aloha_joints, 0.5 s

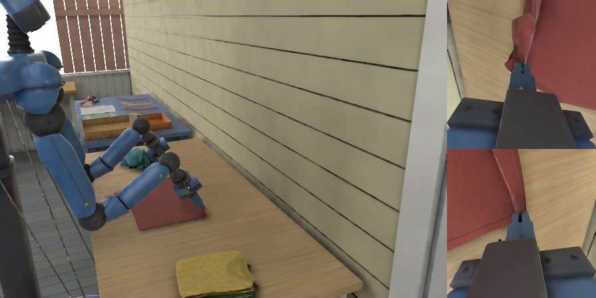R joints -10 9 112 -5 -92 -81, 565 -145 49, 48 1 -88, 88 1 48, 4. L joints -7 8 125 -4 -105 -84, 526 174 107, 47 0 -88, -88 -1 -47, 2. Torso joints 606. Base. Camera 158 -1468 753, 34 88 -33, 93 -37 -3
[-0.125, 0.132, 2.187, -0.065, -1.828, -1.468, 0.02, -0.182, 0.148, 1.950, -0.080, -1.602, -1.419, 0.04, 0.606, 0.000, 0.000, 0.000]

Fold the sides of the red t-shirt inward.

[-0.160, -0.100, 2.313, -0.098, -1.591, -1.436, 0.02, -0.202, 0.036, 2.026, -0.114, -1.441, -1.398, 0.02, 0.606, 0.000, 0.000, 0.000]
